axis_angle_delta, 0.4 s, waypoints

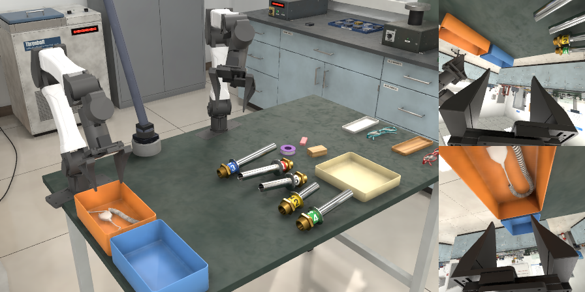R 299 -338 140, 51 -10 -85, 20 98 1, 65. L 353 58 249, 35 -60 -72, 84 54 -4, 75. Camera 1238 -865 772, -63 63 -45, 71 71 -1

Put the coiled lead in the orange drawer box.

right position: -1.2 0.1 4.4; rotation: -0.20 -0.98 -0.09 8.7; gripper: 7.5
left position: 0.0 0.0 0.0; rotation: -0.53 -0.54 0.65 0.2
